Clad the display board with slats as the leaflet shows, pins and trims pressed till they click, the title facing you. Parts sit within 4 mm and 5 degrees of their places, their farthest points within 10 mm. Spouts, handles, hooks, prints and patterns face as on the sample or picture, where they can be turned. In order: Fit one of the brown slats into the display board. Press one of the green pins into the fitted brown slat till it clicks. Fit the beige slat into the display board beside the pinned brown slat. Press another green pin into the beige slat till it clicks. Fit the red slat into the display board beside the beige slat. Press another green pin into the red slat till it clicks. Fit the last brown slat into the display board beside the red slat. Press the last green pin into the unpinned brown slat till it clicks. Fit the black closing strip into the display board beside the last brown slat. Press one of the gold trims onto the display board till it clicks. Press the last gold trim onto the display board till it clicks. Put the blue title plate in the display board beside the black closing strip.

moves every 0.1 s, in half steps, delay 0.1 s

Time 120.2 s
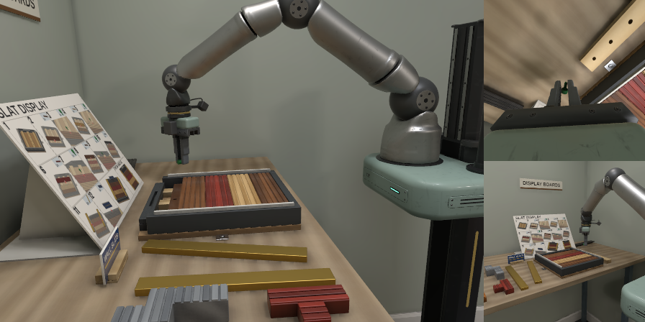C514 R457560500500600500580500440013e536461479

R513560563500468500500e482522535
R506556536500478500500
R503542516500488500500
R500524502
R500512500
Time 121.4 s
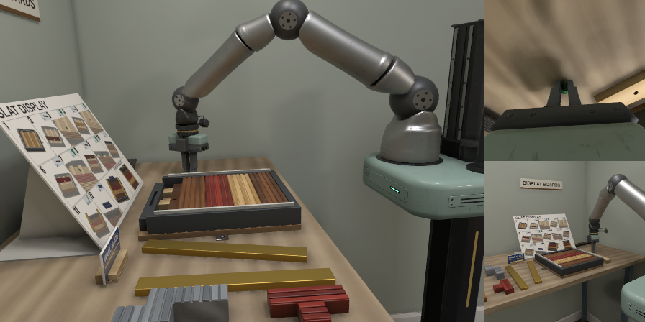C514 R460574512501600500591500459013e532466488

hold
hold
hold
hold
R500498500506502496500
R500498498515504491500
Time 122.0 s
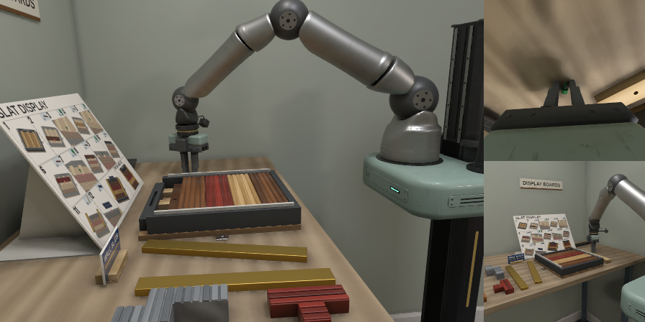C514 R460574512501600500591500459021e532466488

R498498496523506487500
R500498498527508483500
R500496498529510484500
R500496498529510484500
R498496498529510482500
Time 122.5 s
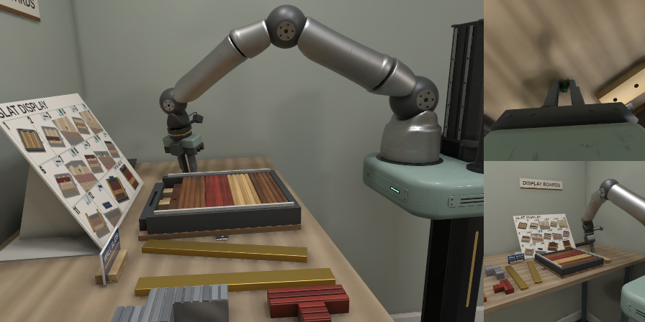C514 R460573511514597521588498453021e528473477

R498498498531508482500
R498498498531508484500
R500498498529510484500
R498500498529510484500
R498500496527508483500
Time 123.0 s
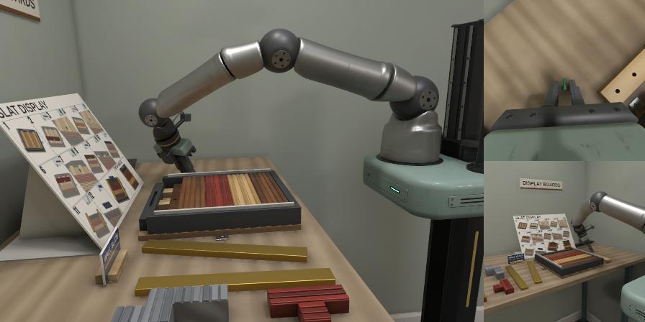C514 R459572511532584544583498444021e523488468

R500500496521506487500
R500500498515504491500
R500500500508502494500
hold
hold
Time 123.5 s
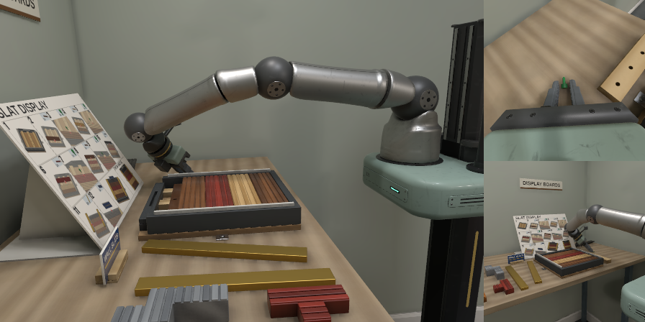C514 R459572510543571556580500440021e520502467

R500500500500500500479
hold
hold
hold
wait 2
R500486500494500506500
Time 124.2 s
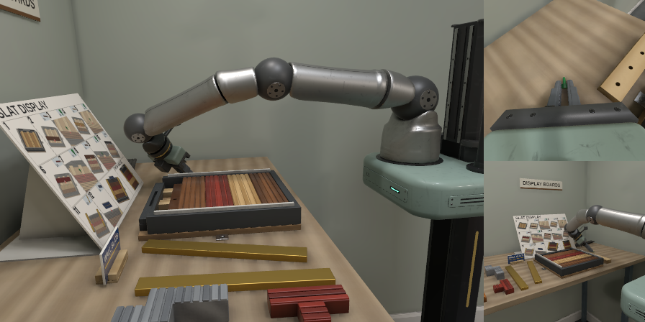C514 R459572510543571556580500440012e519502467

R500474500487500511500
R502470498481502517500
R502476498475502521500
R504476494471502524500
R508476492471502524500
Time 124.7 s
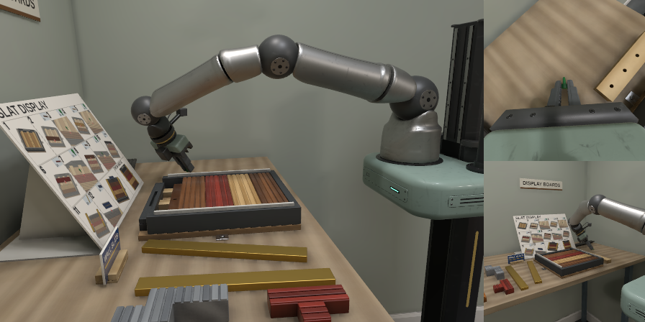C514 R459567510534583545579501439012e523487467

R511478491471502524500
R513482489471502524500e537426518
R515486485471502524500
R517488483471502524500
R519490485471502522500
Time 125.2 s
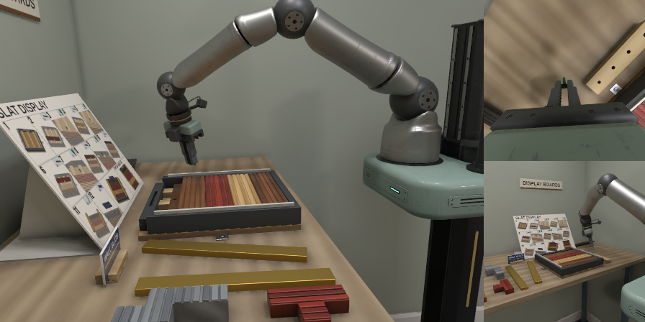C514 R463562507513597519578502437012e533465473

R519494485471502522500
R517496483471502524500
R517496483471502524500
R519496483473502525500
R519498483471502524500
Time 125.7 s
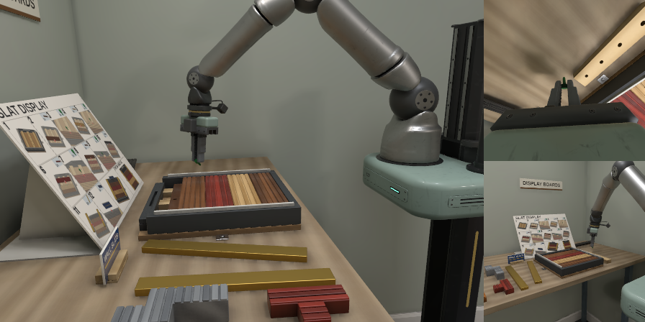C514 R468560502490599491576502435012e544450484

R519500483471500524500
R519502483471500524500
R519502483471502522500
R519502483471502522500
R517504483471500524500
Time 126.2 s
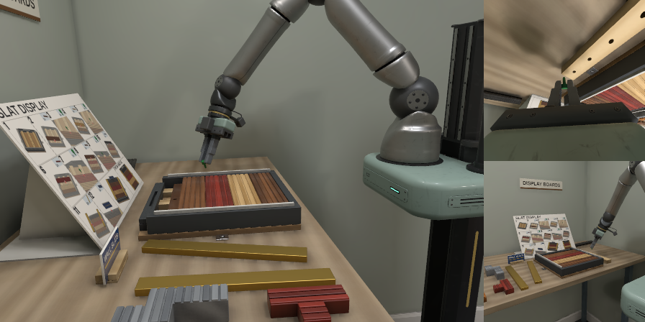C514 R473560497467588466574502433012e554444502

R517506487473500523500e518512573
R511506491477502519500e509516557
R506506492485502513500e506514542
R502504498492500508500
R502502500
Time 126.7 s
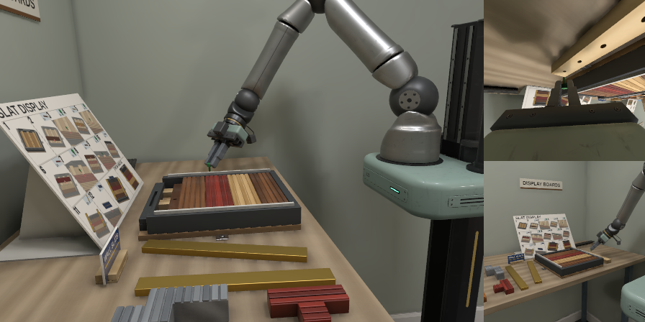C514 R477562494452571449573500432012e558447519

R500502498
hold
hold
hold
hold
R498508500
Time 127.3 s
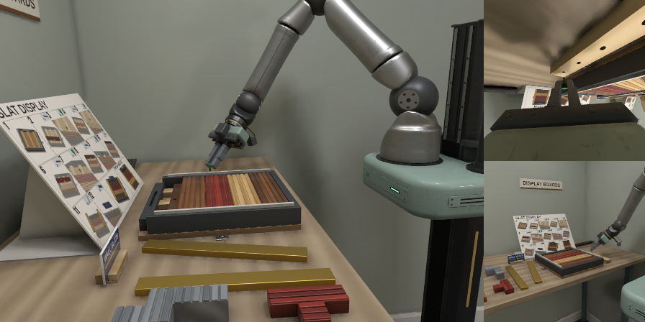C514 R477562494451570448573500432012e558447520

R498518498500500498500
R498524498
R500524500
hold
R500504500
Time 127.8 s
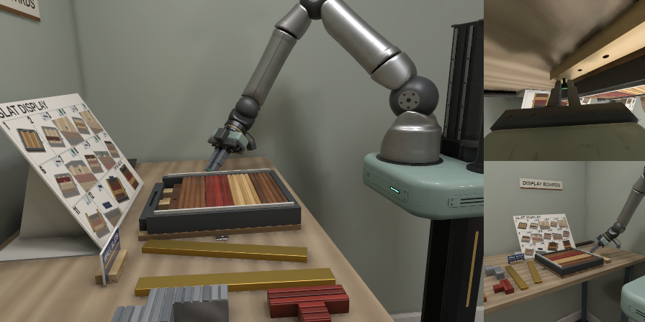C514 R477566493452570447573499432012e556450522

hold
hold
R500500500506504494509
R500502500513506489500
R500502498517510483500
